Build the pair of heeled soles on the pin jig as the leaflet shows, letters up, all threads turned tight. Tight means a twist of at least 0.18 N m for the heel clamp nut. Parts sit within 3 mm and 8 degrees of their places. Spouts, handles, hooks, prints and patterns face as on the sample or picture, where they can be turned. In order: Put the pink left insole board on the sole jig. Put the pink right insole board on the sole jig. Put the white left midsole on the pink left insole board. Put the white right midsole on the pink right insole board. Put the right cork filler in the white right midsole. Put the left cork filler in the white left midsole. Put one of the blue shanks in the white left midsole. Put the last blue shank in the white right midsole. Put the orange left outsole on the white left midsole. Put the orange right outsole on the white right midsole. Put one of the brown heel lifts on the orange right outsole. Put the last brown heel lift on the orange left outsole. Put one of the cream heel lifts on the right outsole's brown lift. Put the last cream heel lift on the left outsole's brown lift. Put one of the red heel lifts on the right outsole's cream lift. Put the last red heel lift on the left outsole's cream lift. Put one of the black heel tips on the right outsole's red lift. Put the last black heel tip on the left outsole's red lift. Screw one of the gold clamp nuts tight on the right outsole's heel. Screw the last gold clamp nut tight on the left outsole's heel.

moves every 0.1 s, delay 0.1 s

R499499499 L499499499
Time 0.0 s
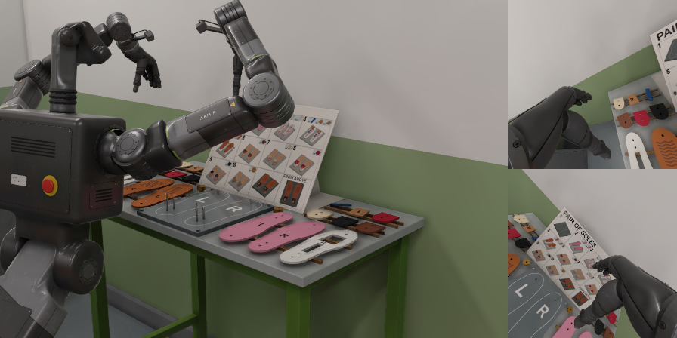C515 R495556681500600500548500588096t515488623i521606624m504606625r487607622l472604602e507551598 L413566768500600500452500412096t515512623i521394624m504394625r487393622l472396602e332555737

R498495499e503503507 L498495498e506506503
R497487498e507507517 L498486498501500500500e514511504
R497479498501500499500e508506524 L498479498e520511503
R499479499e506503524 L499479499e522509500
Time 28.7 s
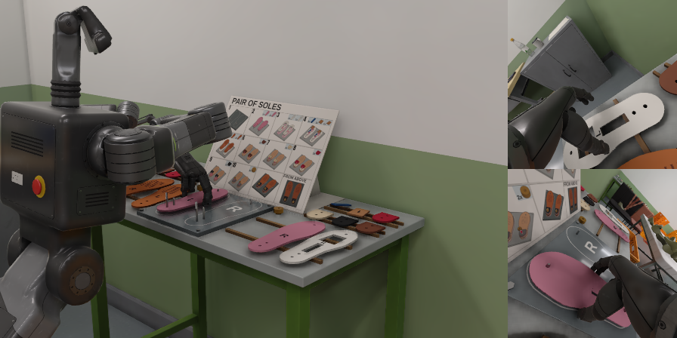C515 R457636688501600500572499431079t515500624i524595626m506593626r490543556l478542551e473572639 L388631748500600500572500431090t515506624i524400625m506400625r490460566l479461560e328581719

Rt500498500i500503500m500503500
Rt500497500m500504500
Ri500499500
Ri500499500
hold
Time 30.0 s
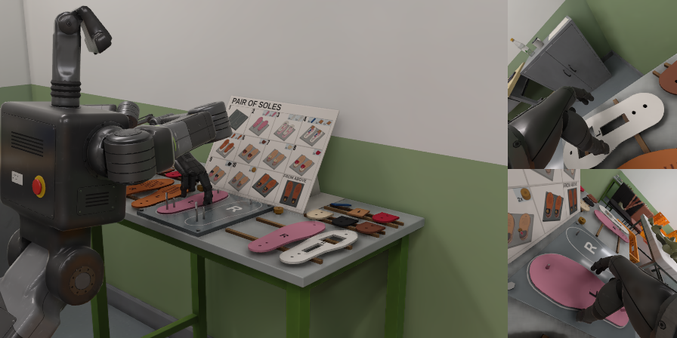C515 R457634688501600500572499431087t514496624i524598626m506598626r490542560l478540555e473571638 L388631748500600500572500431090t515506624i524400625m506400625r490460566l479461560e328581719

R507463491500491500500r500500502l501499503e509467491
R511469487500484500500e516471486
R516482481500476500500r500500502e528484480
R522492477500470500500r500500502l500500502e538494473
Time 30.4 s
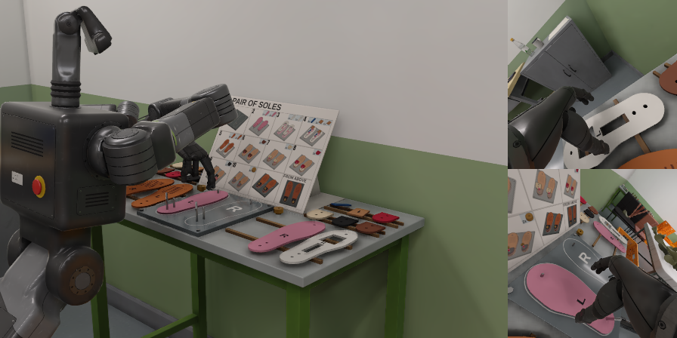C515 R460621684502600500583499444090t515494624i524599625m506599626r490541564l479539558e480558632 L388631748500600500572500431090t515506624i524400625m506400625r490460566l479461560e328581719

R525499474500466500500
R525500472500464500500
R524500472499464500500r500499501
R524500472499464500500
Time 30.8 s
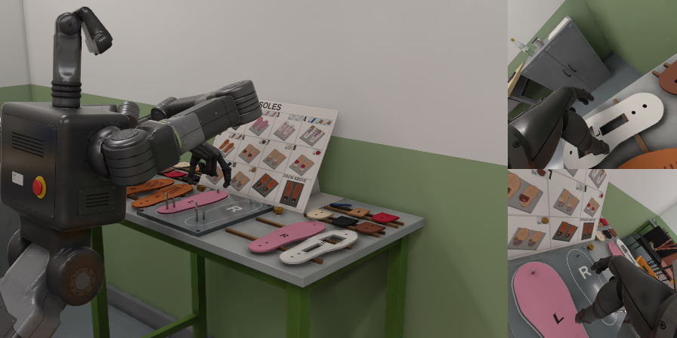C515 R470620675501600501599499488090t515494624i524599625m506599626r490541566l478539560e497555618 L388631748500600500572500431090t515506624i524400625m506400625r490460566l479461560e328581719

R525501472499464500500
R526502471500464500500e534495441
R526501472500463500500e531498435
R526500472500463500500e526501430
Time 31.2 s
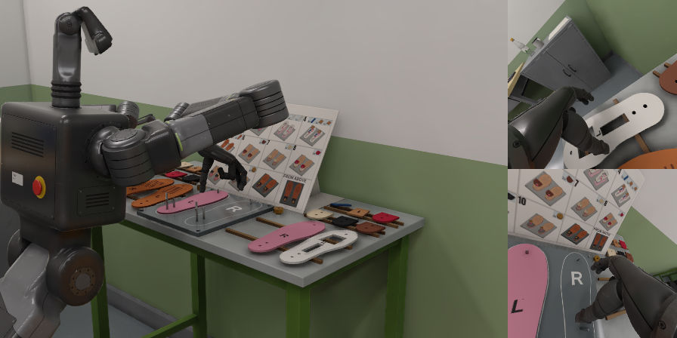C515 R480621664501600501593499537090t515494624i524599625m506599626r490540566l478539560e510554594 L388631748500600500572500431090t515506624i524400625m506400625r490460566l479461560e328581719

R525501472500464500500e521506426
R525500472500464500500
R525502472499463500500
R526501472499463500500
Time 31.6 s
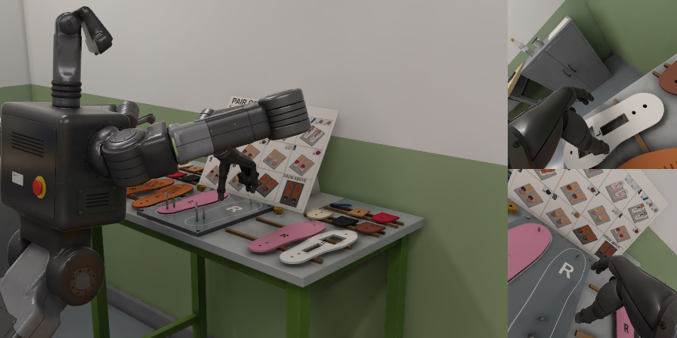C515 R490622653500600501563499578090t515494624i524599625m506599626r490540566l478539560e517557564 L388631748500600500572500431090t515506624i524400625m506400625r490460566l479461560e328581719

R525501473500465500500
R524500475500466500500
R522501476500468500500
R521501477500468500500
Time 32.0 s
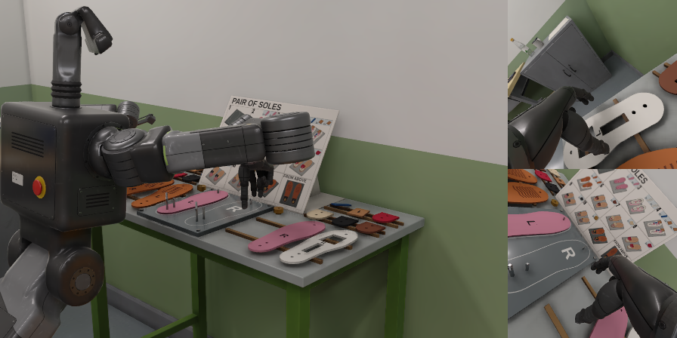C515 R500622643500600500520500598090t515494624i524599625m506599626r490540566l478539560e514563541 L388631747500600500572500431090t515506624i524400625m506400625r490460566l479461560e328581719

R521501477500469500500
R522500477500468500500
R522500476500467499500
R522501476501466500500
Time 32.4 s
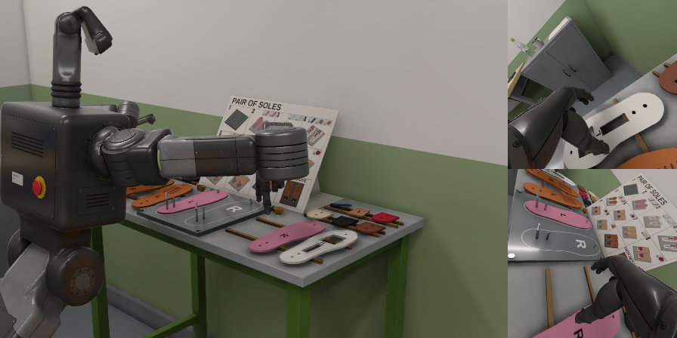C515 R508623635500600500483500599090t515494624i524599625m506599626r490540566l478539560e512566534 L388631747500600500572500431090t515506624i524400625m506400625r490460566l479461560e328581719

R523501475500465500500
R521503477500467500500
R517506481500472499500
R511511487500481499500
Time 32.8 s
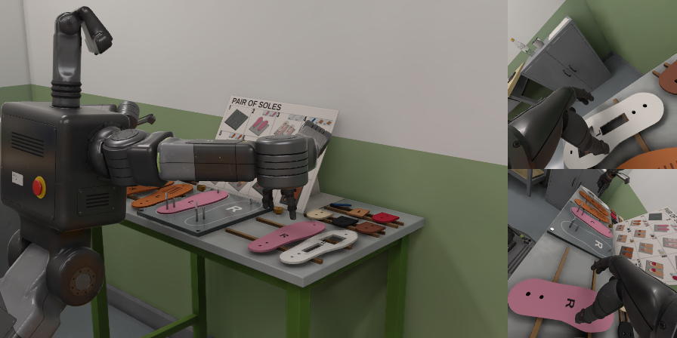C515 R518624624500600500438500578090t515494624i524599625m506599626r490540566l478539560e513570535 L388631747500600500572500431090t515506624i524400625m506400625r490460566l479461560e328581719

R506513492500490500500
R502510496500496500500
hold
R499500500
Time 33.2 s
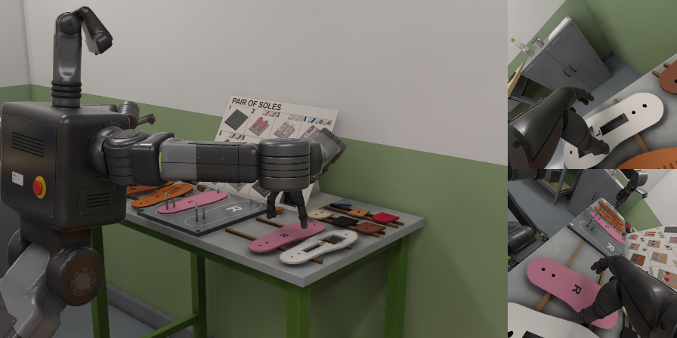C515 R520629622500600501428499569090t515494624i524599625m506599626r490540566l478539560e513571536 L388631747500600500572500431090t515506624i524400625m506400625r490460566l479461560e328581719

hold
hold
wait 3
R499499500
hold
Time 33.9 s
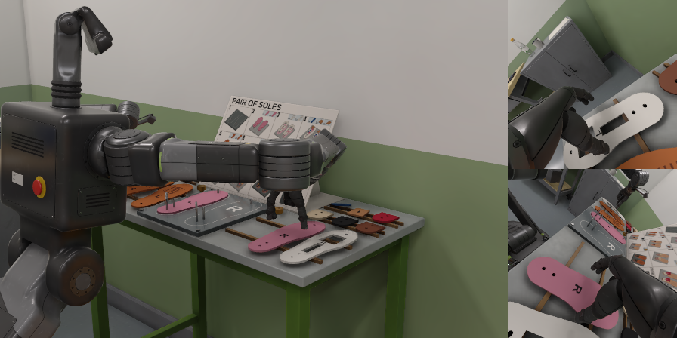C515 R520629622500600500428500569090t515494624i524599625m506599626r490540566l478539560e513571536 L388631747500600500572500431090t515506624i524400625m506400625r490460566l479461560e328581719

hold
R499500499t500501500
R498506499t500502500i500499500
R498513498499500500500t500509502i500496501m500496500r500500498l500501499
R498518498t500501500i500499500m500500499r500501500l500501500
R499518499t500508501i500496501m500496500r500500499l501500499
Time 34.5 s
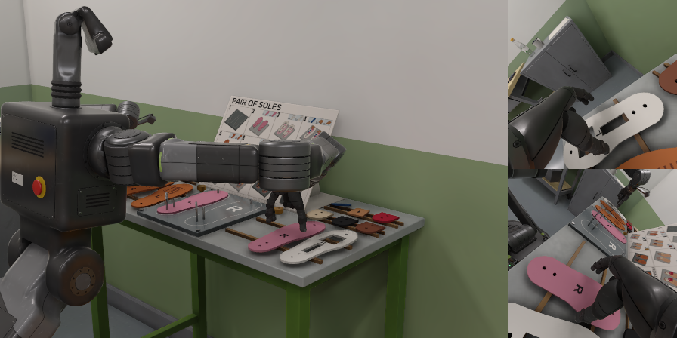C515 R520633622500600500428500569083t515499625i524597626m506597626r490540565l478539559e514573537 L388631747500600500572500431090t515506624i524400625m506400625r490460566l479461560e328581719

R500513499t500497499i500500499m500500499r500500501l501500501
R500508500t500501500i500499500m500497500l501500500
Rt500504500i500499500m500496500r500500498l500500499
R499500499t500507501i500497501m500495501r500500497l500500497
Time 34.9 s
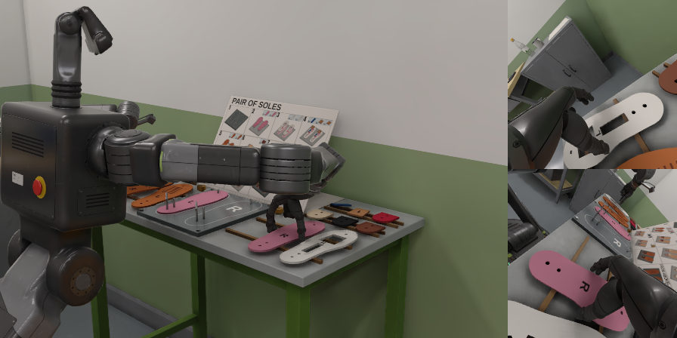C515 R520638622500600499428500569081t515499625i524596626m506596625r490540566l479539559e514574537 L388631747500600500572500431090t515506624i524400625m506400625r490460566l479461560e328581719

Rt500508500i500496500m500495500r500500497
Rt500508500i500496500m500494500r500500497l500500497
R499499499t500509500i500496500m500493499r500500497
Rt500511500i500495500m500491499l500501498
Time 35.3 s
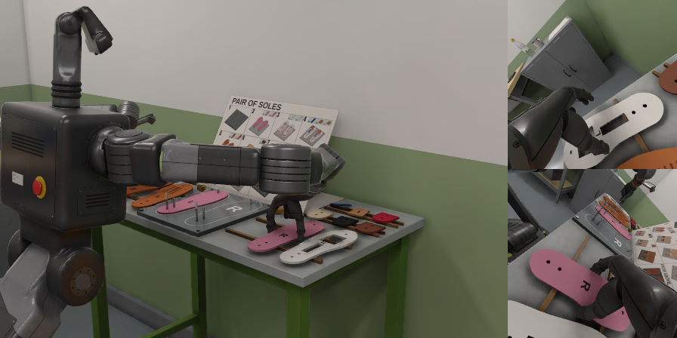C515 R520638621500600500428500569076t516502625i524593626m506594625r490540563l479539556e514574537 L388631747500600500572500431090t515506624i524400625m506400625r490460566l479461560e328581719

Rt500513500i500494500m500490499r500501498l500501498
Rt500515500r500501498
Rt500517500i499494500m500489500l500501498
Rt500519500i499493501r500501498
Rt500520499i499492500m500488499l500501498
R499498500
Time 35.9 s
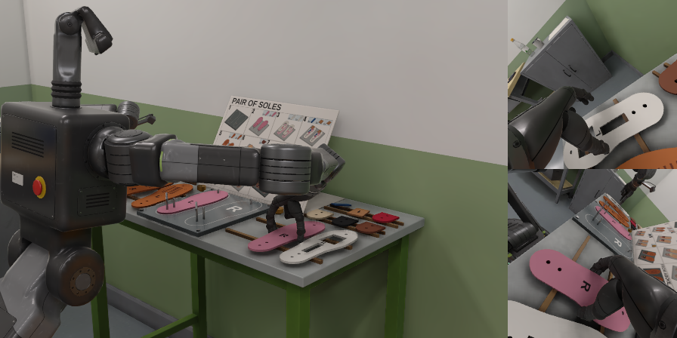C515 R520638621500600500428500569074t516503625i523591626m506593625r490541559l478541553e514574537 L388631747500600500572500431090t515506624i524400625m506400625r490460566l479461560e328581719

R499492500t500521499m500487499r499501498
R499483500
R496469503e499490498
R491459507e500485502
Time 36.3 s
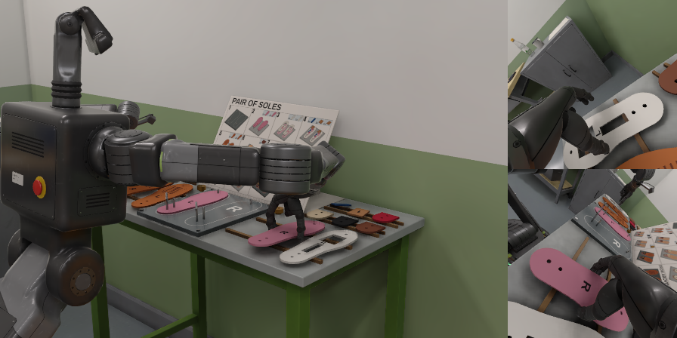C515 R519635622500600500428500569073t516503625i523591625m506592625r490542557l478541552e514573537 L388631747500600500572500431090t515506624i524400625m506400625r490460566l479461560e328581719

R481459519
R472469529
R464483537
R460492542e508492534
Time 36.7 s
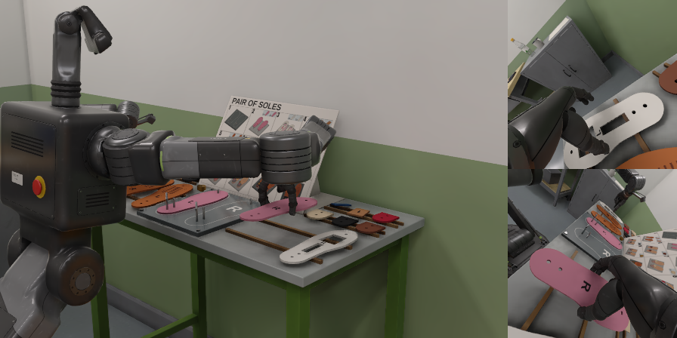C515 R513621628500600500428500569073t515503625i523591625m506592625r489542556l478541551e514568540 L388631747500600500572500431090t515506624i524400625m506400625r490460566l479461560e328581719

R458498543e507490537
R459499543e505489541
R459499543e503490543
R459499542
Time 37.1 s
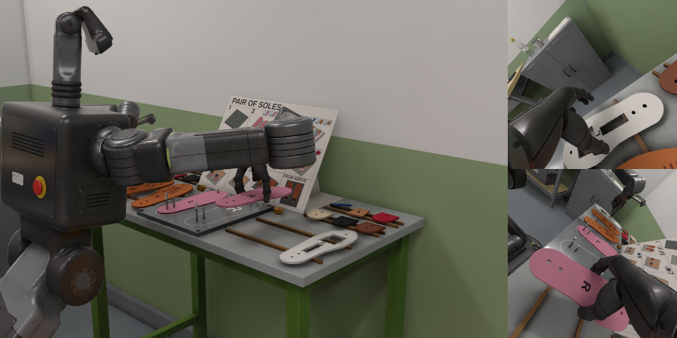C515 R497619646500600499428501569073t515503625i523591625m506592625r489542556l478541551e517564555 L388631748500600500572500431090t515506624i524400625m506400625r490460566l479461560e328581719

R461501540
R465501536
R475504525e497497530
R485506514e498498517
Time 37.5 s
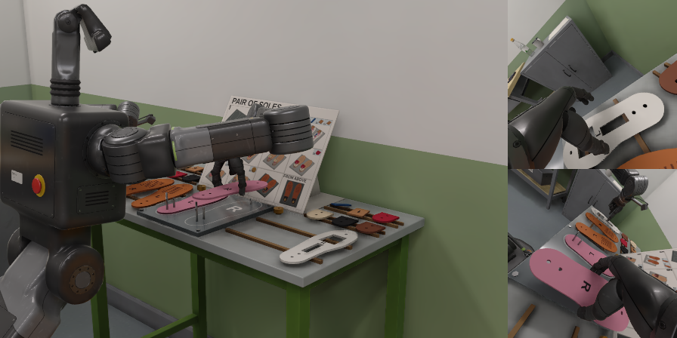C515 R482620662500600499428501569073t515503625i523591625m506592625r489542556l478541551e517562573 L388631748500600500572500431090t515506624i524400625m506400625r490460566l479461560e328581719

R494504505
hold
hold
hold
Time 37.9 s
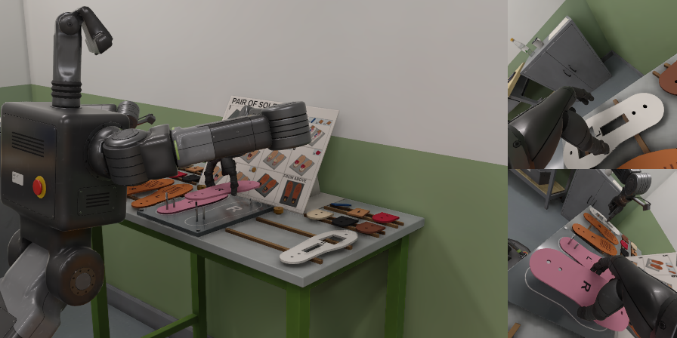C515 R478622666500600499428501569073t515503625i523591625m506592625r489542556l478541551e516561578 L388631748500600500572500431090t515506624i524400625m506400625r490460566l479461560e328581719

hold
R500499499
hold
hold
R500499498
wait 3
R501501498502500498500
R501503498504500497500
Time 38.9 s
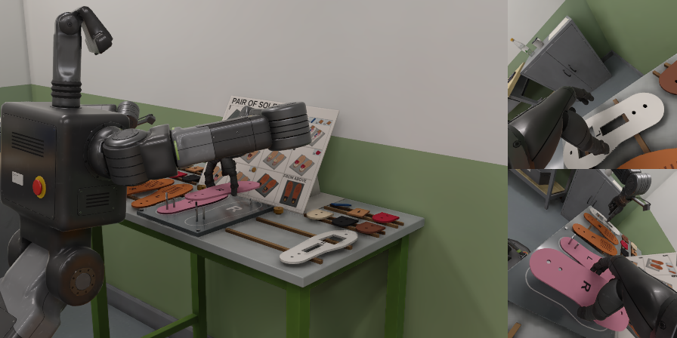C515 R478622666500600499428500569073t515503625i523591625m506592625r489542556l478541551e517562578 L388631748500600500572500431090t515506624i524400625m506400625r490460566l479461560e328581719

R501503498
R501502498
R500503498
R500505499
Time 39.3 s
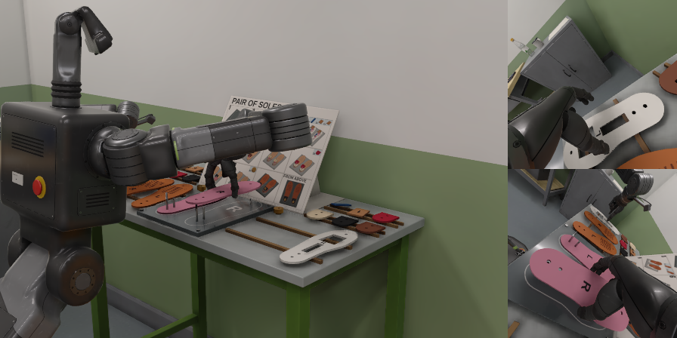C515 R478623666503600503428500569073t515503625i523591625m506592625r489542556l478541551e517562576 L388631748500600500572500431090t515506624i524400625m506400625r490460566l479461560e328581719

R500505499
R500505499
hold
hold
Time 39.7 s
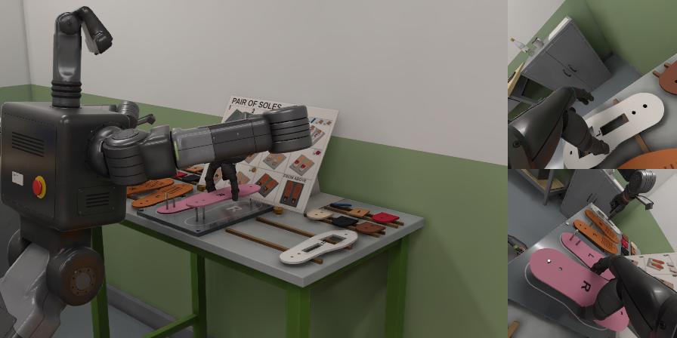C515 R478626666503600503428500569073t515503625i523591625m506592625r489542556l478541551e517563577 L388631748500600500572500431090t515506624i524400625m506400625r490460566l479461560e328581719

hold
R499500499500501499500
R499502499
R499506498
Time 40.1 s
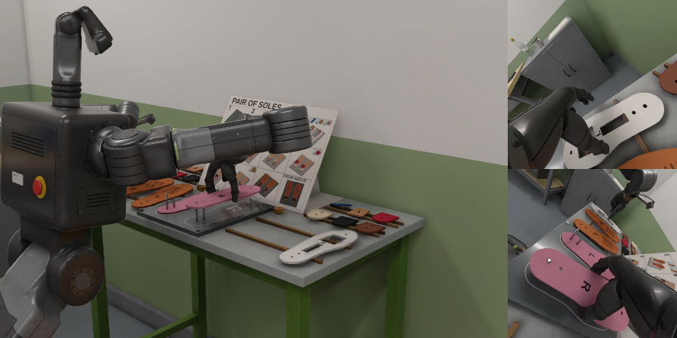C515 R478626666503600503428500570073t515503625i523591625m506592625r489542556l478541551e517563577 L388631748500600500572500431090t515506624i524400625m506400625r490460566l479461560e328581719

R500510498
R500514499
R500516499501500500500e500506503
R500515499e500506503
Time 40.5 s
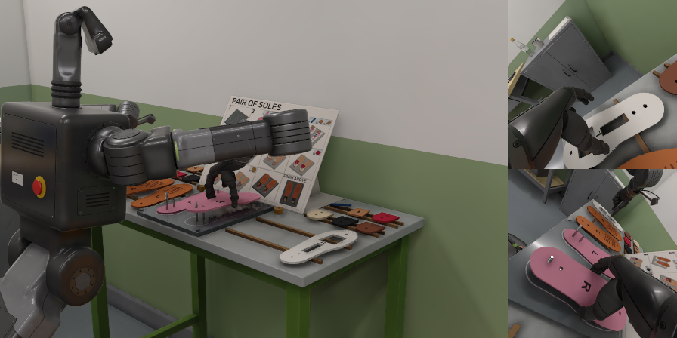C515 R478632666503600503428500570073t515503625i523591625m506592625r489542556l478541551e517566578 L388631748500600500572500431090t515506624i524400625m506400625r490460566l479461560e328581719

R500512499e500505502
R500507499e500504502
hold
hold
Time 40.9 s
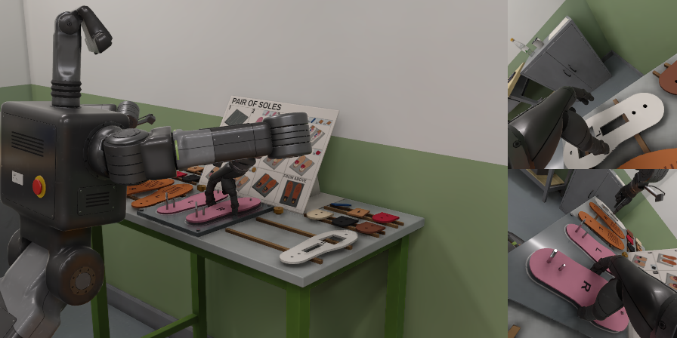C515 R478636666503600503428500570073t515503625i523591625m506592625r489542556l478541551e517567578 L388631748500600500572500431090t515506624i524400625m506400625r490460566l479461560e328581719

Rt500516500i500494501m499491499r500501499 L505501493t500498500i500502500m500503500
Rt500505500i500498500m500497500r500500499 L509505488t500494501i499503500r500500499
Rt500499500i500501500m500501500r500499500 L509511489t500498500i500502500r501500500
Rt500499500i500501500r500499500 L504516494
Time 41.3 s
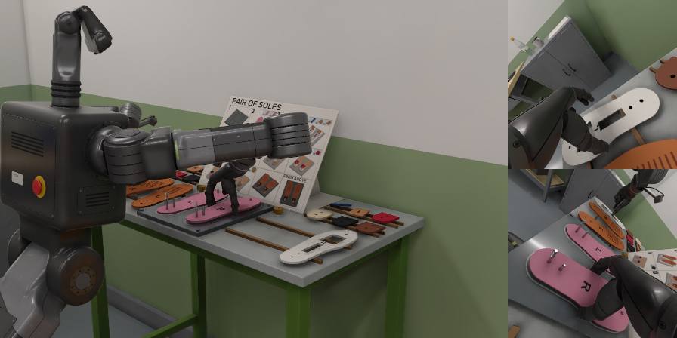C515 R478636666503600503428500570075t515502624i523591626m506593625r490542556l478541551e517567578 L390633745500600500572500431085t515502625i524403625m506403625r490460566l479461560e330582720

Rt500499500i500502500m500502500 L501514497e503502501
R499498499t500498500i500503500m500502500 L499509498t500497500i500503500m500503500
R500493499t500496500i500506500m500504500r500500501l500499501 L500502499500500500500t500494500i500505500m500505500r499500500
R501486498t500498500i500504500m500502500r500499504l500499503 Li500505500
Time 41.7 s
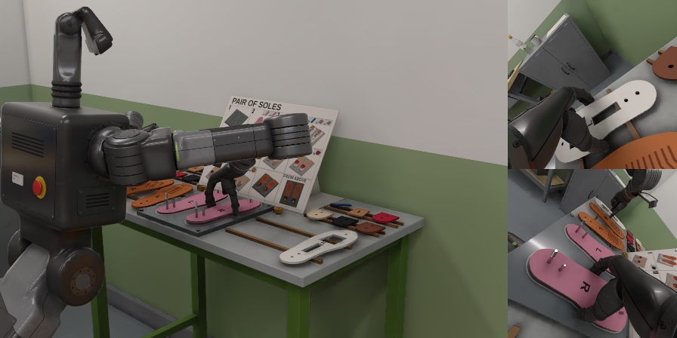C515 R478636666503600503428500570080t515499624i524594625m506595625r490542556l478541551e517567578 L390638744500600500572500431082t515501624i524405625m506404625r491460566l479461560e331583720

R503475496t500496500i500505500m500504500 Lt500498500i500505500m501500500
R507466491r500499507e500485486 Lt499500500i500505500
R516466482m500502500l501498503e501488476 Lt500491501i500503501m500504500r500499499
R525473473499500501500r500500504l501498503e501492469 Lt500482501i499506501m500508500r500500497l500500498
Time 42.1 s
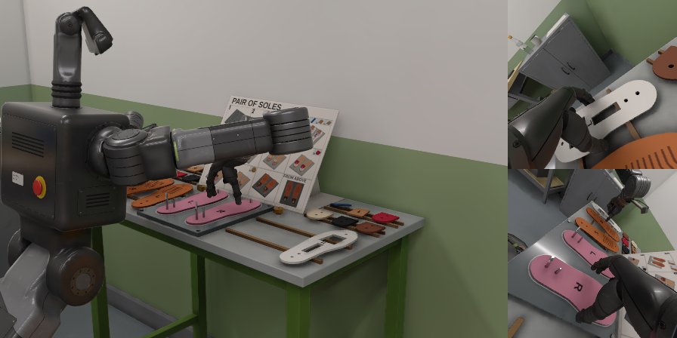C515 R480625664504600504428500570090t515495624i524600625m506599625r490540562l478540554e517564575 L390638744500600500572500431078t515500624i524409625m507406625r490460566l479461560e331583720

R532486465r500500502l501499503 Lt501475500i499509501m500511500l501500497
R536495462 L501499499t501478499i499511500r500500497
R538502459r500500501l501500502 Lm500511499r500500497l501499497
R539502459 Lr500500497
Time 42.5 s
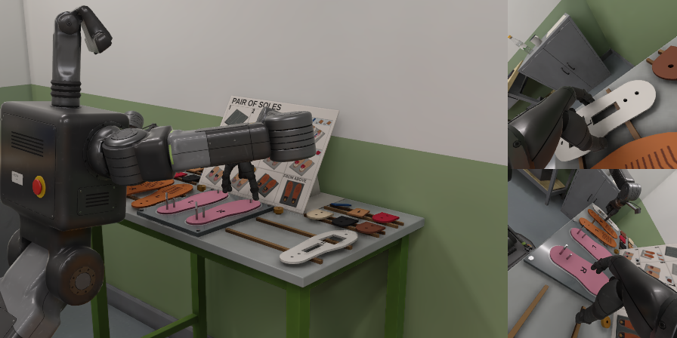C515 R493620650503600503428500570090t515494624i524600625m506599625r490540565l479539558e518563560 L391638744500600500572500431074t515497625i524409626m507406625r490460563l479461557e331583720

R538502459499500501500e495508465 Lr500500497l500500498
R537502460e493505466 L499497500r500500497l500500498
R537502461e493505471 L499492500
R538502460499500500500e492505472 L500484499r500499497l500499498
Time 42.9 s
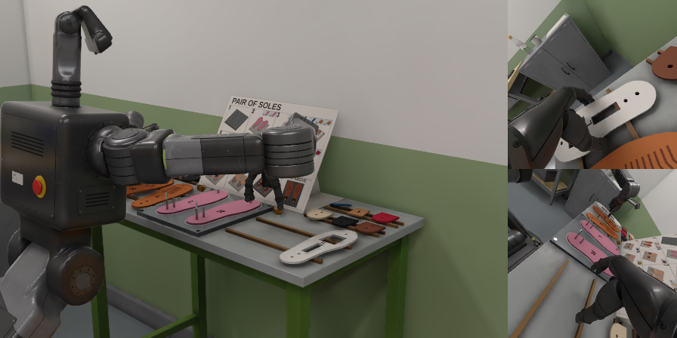C515 R508622634501600502428499570090t515494624i524600625m506599625r490540566l479539559e516567545 L391637744500600500572500431074t515497624i524409626m507407625r490460559l479461554e331583720

R538503459 L501472498500502500500e501486502
R538501460 L503460497500505500500e498474501
R537502460499500500500 L507461492500511500500r500499499l500499499e499475501
R536502461 L512467488500517500500e501479500
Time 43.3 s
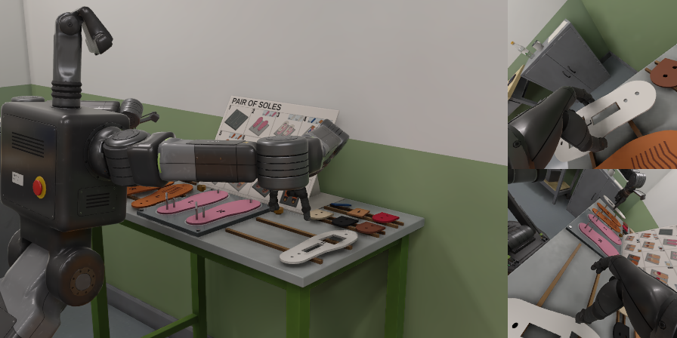C515 R526623616501600502428499570090t515494624i524600625m506599625r490540566l479539559e512570532 L392624743500600500567500426074t515497624i524409626m507407625r490459557l478459552e331575720

R533507464 L518482483500525500500e500486500
R528509471499500500500e498501495 L523490480500531500500t502478499r500499499l500499499e499490499
R518513481 L525498477500535500500e498496499
R508511491 L526498477500536500500e498497499
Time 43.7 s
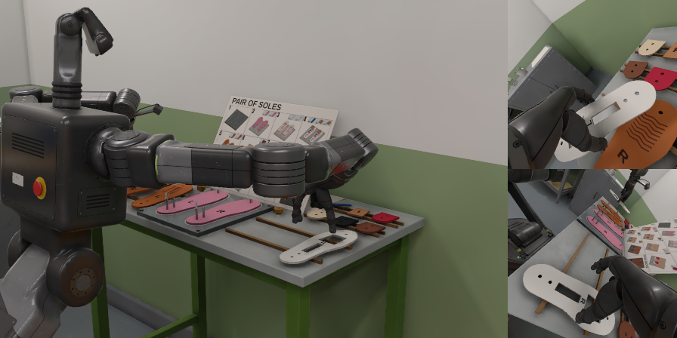C515 R537627604500600501428500570090t515494624i524600626m506599625r490540566l479539559e510571529 L401619735500600500533500406074t516497624i524409625m507407625r490458556l478458551e331571720

R501508497 L525501476500537500500
L526500477500537499500
L526499477499536499500
L526499477499536499500
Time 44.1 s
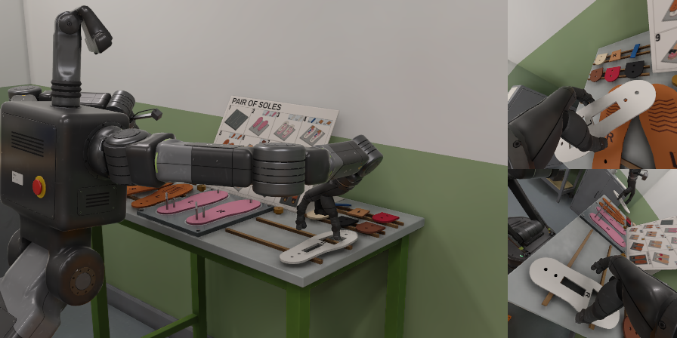C515 R538629603501600501428500570090t515494624i524600626m506599625r490540566l479539559e510572529 L410619727500600500488500401074t516497624i524409625m507407625r490458556l478458551e330571720

L526499477500536500500
L526499477500537499500
L526499476500537499500
L525499477499536499500t500479499r499499500
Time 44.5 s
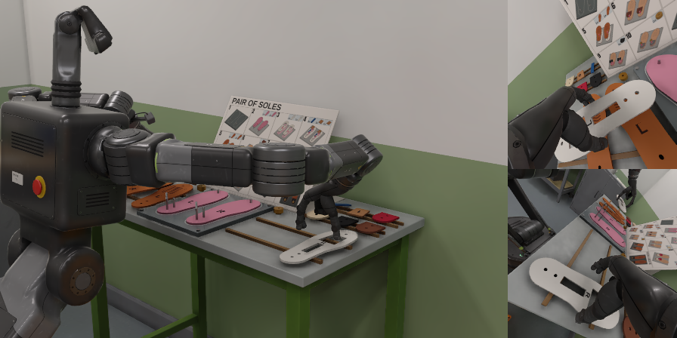C515 R538629604501600501428500570090t515494624i524600626m506599625r490540566l479539559e510572529 L421619718500600500442500419074t516497624i524409625m507407625r490458556l478458551e330571720

L525499477499536500500
L526499477500537500500
L526499477500536499500e514498504
L526499477500536499500
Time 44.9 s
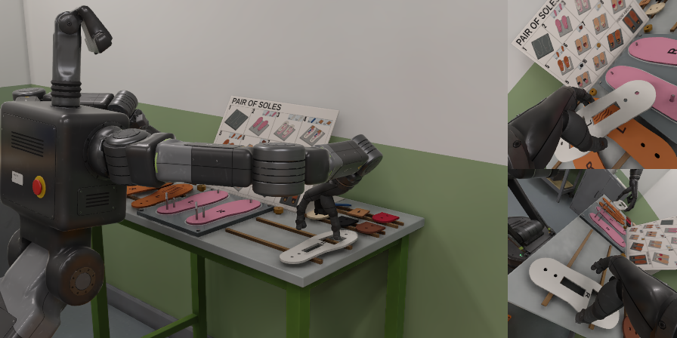C515 R538629604501600501428500570090t515494624i524600626m506599625r490540566l479539559e510572529 L433619707499600500407500463074t516497624i524409625m507407625r490457556l478458551e335572721

L526499477500536499500
L526499477500537500500
L525499477499537500500
L525499477500537500500
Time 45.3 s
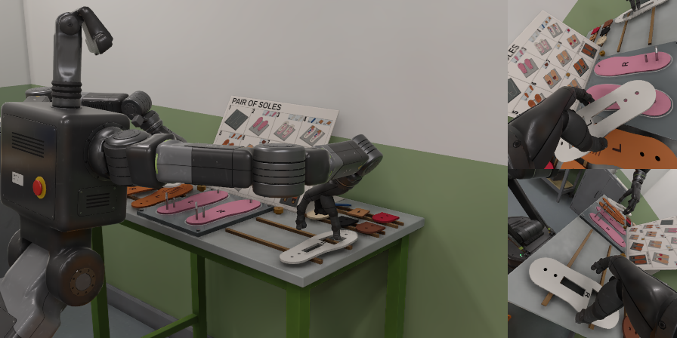C515 R538629604501600501428500570090t515494624i524600626m506599625r490540566l479539559e510572529 L443619699499600500400499507074t516497624i524409625m507407625r490457556l478458551e342572723

L525499477500536499500
R499499500 L524500478500534499500e540505501
L521500481500530499500e536504500
L516501485500525500500
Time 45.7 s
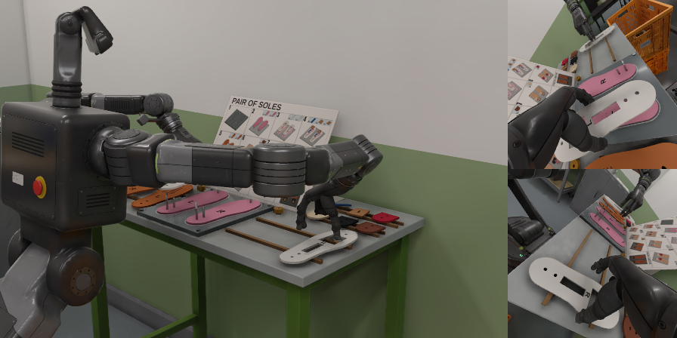C515 R538629604501600501428500570090t515494624i524600626m506599625r490540566l479539559e510572529 L453619690500600500415500552074t516497624i524409625m507407625r490457556l478458551e357574724

L510505490500517500500
L506506494500510499500
hold
hold
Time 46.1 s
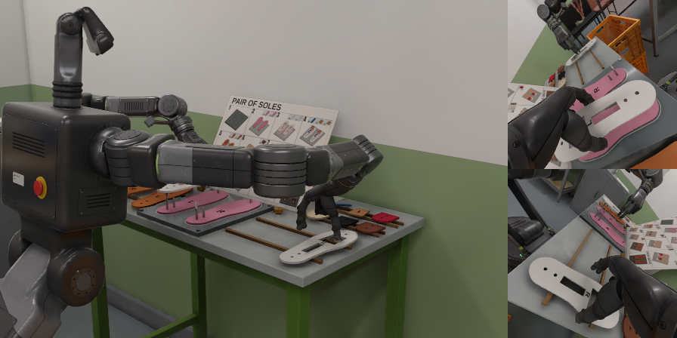C515 R538629604501600501428500570090t515494624i524600626m506599625r490540566l479539559e510572529 L457622686500600500428500569074t516497624i524409625m507407625r490457556l478458551e366576724

hold
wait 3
L498500501
R498498501
L498500501
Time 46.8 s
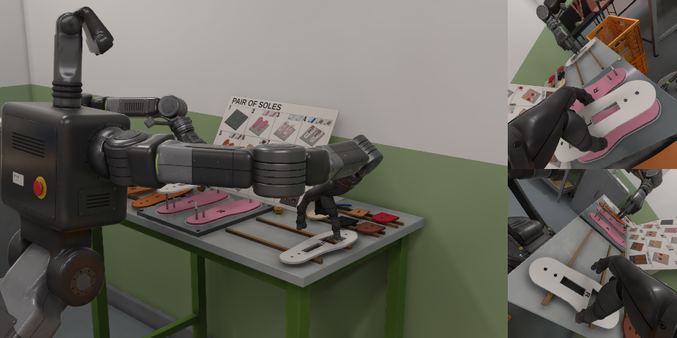C515 R538629604501600501428500570090t515494624i524600626m506599625r490540566l479539559e510572529 L457622686500600500428500569074t516497624i524409625m507407625r490457556l478458551e366577724

R498498501
hold
hold
L497500501500500501500
L497502502
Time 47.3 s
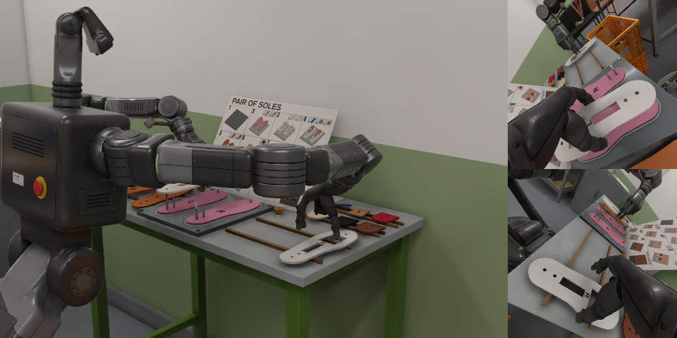C515 R537629604501600501428500570090t515494624i524600626m506599625r490540566l479539559e510572529 L457622687500600500428500569074t516497624i524409625m507407625r490457556l478458551e366577724

L497503501
L498503500499500500500
L498503500
L499504500
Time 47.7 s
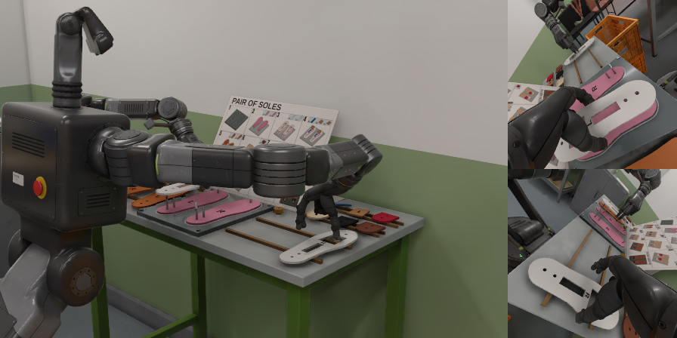C515 R537629604501600501428500570090t515494624i524600626m506599625r490540566l479539559e510572529 L457624687499600499428500569074t516497624i524409625m507407625r490457556l478458551e366577724

L499505500
L499506500
hold
hold
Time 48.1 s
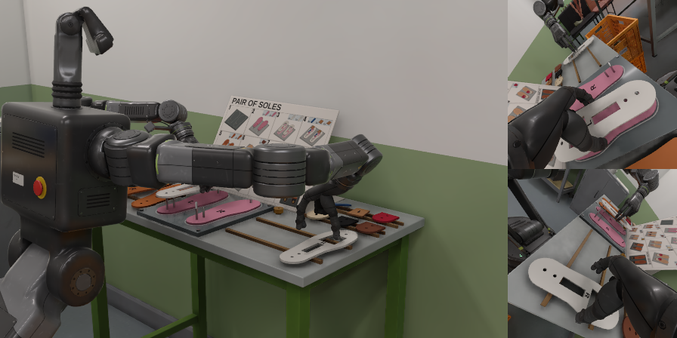C515 R537629604501600501428500570090t515494624i524600626m506599625r490540566l479539559e510572529 L457626687499600499428500569074t516497624i524409625m507407625r490457556l478458551e366579724

hold
L499500500
L499502500
L499506500
L499510500
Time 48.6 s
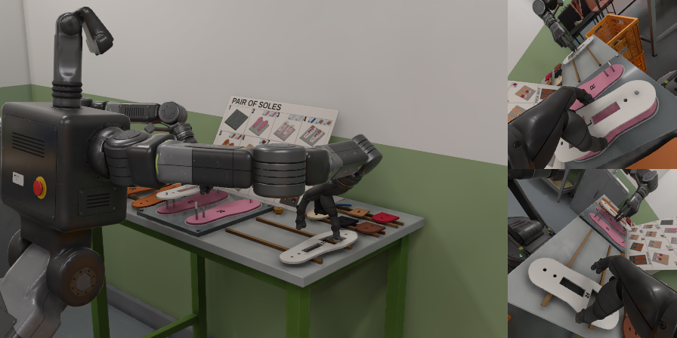C515 R537629604501600501428500570090t515494624i524600626m506599625r490540566l479539559e510572529 L457627687499600499428500569074t516497624i524409625m507407625r490457556l478458551e366579724

L499514500
L499516500
L499515500
L499512500
